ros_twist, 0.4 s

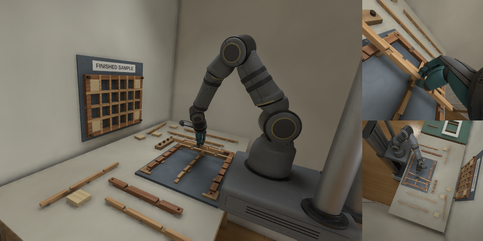R 369 -205 875, 0 0 -100, -10 -99 0, 7, tips 13 30 104, 19 49 105, 6 49 105. Base. Camera 120 621 1236, 39 -88 -27, -90 -43 9

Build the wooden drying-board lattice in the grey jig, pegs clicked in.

twist: {linear: {x: -0.002, y: 0.007, z: 0.004}, angular: {x: -0.01, y: 0.00, z: 0.00}}
gripper: {position: 0.000}
thumb: {thumb_x: 0.000, thumb_y: 0.000, thumb_z: 0.000}
index: {index_x: 0.000, index_y: 0.000, index_z: 0.000}
middle: {middle_x: 0.000, middle_y: 0.000, middle_z: 0.000}
cmd_vel: {linear: {x: -0.079, y: 0.176}, angular: {z: -0.004}}
